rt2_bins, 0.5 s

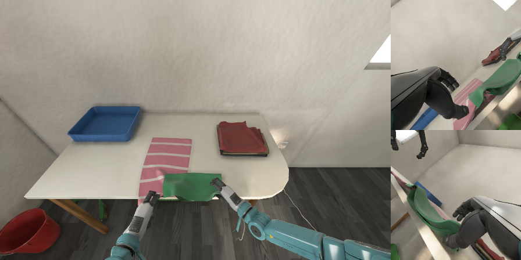R 436 -95 41, 59 46 -67, 52 41 75, 50, tips 15 14 124, 21 80 125, 4 79 125. L 336 155 117, 63 -11 -77, -76 14 -64, 51, tips 14 -14 124, 21 -80 125, 4 -80 125. Base. Head 0 42. Camera 113 0 712, 74 0 -67, 0 -100 0

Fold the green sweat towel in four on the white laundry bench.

0 140 128 128 128 128 133 122 128 128 128 128 128 128 128 128 128 128 128 128 128 128 128 118 128 128 128 128 128 128 128 128 128 128 128 128 128 128
